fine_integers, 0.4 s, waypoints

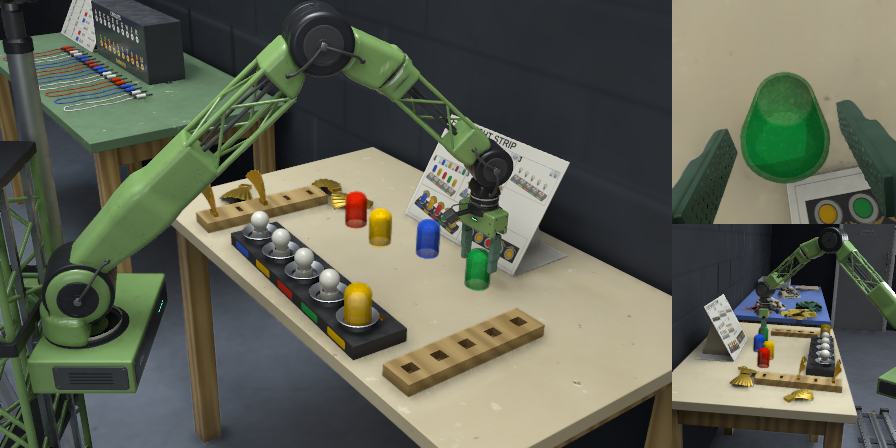R 908 172 62, 0 0 -100, -55 83 0, 75. Base. Camera 580 -1455 959, 0 90 -44, 100 0 0
90796,17219,6162,-9092,30051,4,7522,0,0,0

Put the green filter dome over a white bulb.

90813,17231,4634,-9089,30047,4,7521,-2,10,-1
